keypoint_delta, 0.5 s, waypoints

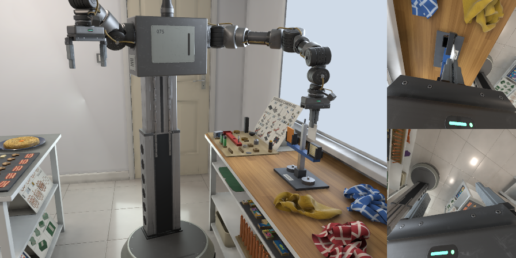R -349 71 1095, 0 100 0, -62 0 -79, 110. L 513 338 1341, 0 100 0, -98 0 -18, 2. Base. Camera 629, 0 26 97, 100 0 0

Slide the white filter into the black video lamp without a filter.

R500500500 L502512477504500502495500500 B500500500
